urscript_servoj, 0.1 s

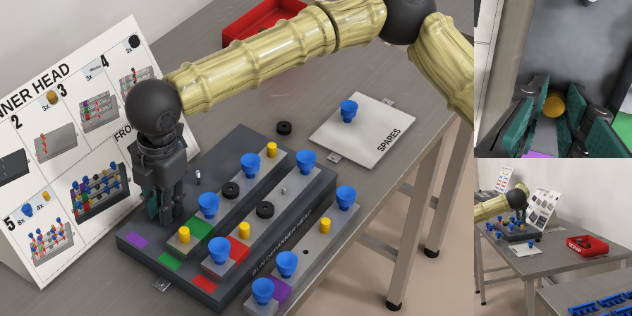R joints 114 34 74 93 -70 -87 -19, 783 -103 909, 0 0 -100, -97 25 0, 20. Torso joints 429. Base. Camera 343 642 1871, 27 -66 -70, -93 -38 0
servoj([1.9938, 0.5879, 1.2904, 1.6257, -1.2272, -1.5231, -0.3342])
rq_move(209)
set_torso([0.429])
set_base([0.000, 0.000, 0.0000])

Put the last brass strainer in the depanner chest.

rq_move(178)
set_base([0.000, 0.000, -0.0001])
